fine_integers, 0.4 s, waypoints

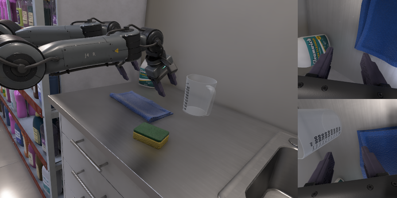R 773 -146 1022, 56 7 -82, -82 -10 -57, 58. L 736 70 1022, 56 7 -83, -82 -10 -56, 58. Base. Camera 290 -687 1255, 55 74 -37, 82 -56 11
77297,-14578,102216,-19739,17541,-5446,5762,73641,6972,102181,-19744,17564,-5402,5806,0,0,0

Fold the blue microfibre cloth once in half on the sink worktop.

72943,-15114,104119,-20321,18067,-4718,5762,69289,6430,104038,-20349,18114,-4677,5806,-8,21,0
